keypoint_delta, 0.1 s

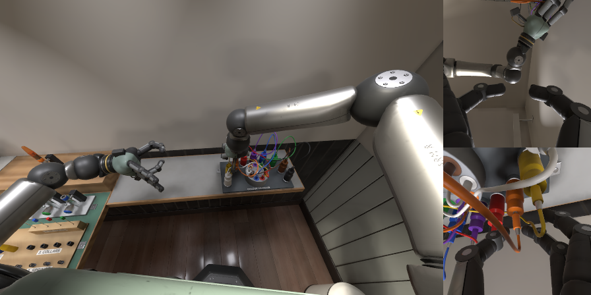R 67 529 463, 6 86 50, -99 0 12, 16, tips 0 -20 146, 23 41 147, 0 14 147, -23 41 146. L -181 367 312, 99 -5 15, -15 -4 99, 30, tips 0 25 129, 23 -101 131, 0 -23 130, -23 -100 132. Base. Camera 1512, 0 72 69, 100 0 0

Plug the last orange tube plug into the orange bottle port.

R500500500494500501506500499t500504500i500500500m500499500r500500500 L500500500t500501500i500498498m500500500r500496496 B500500500
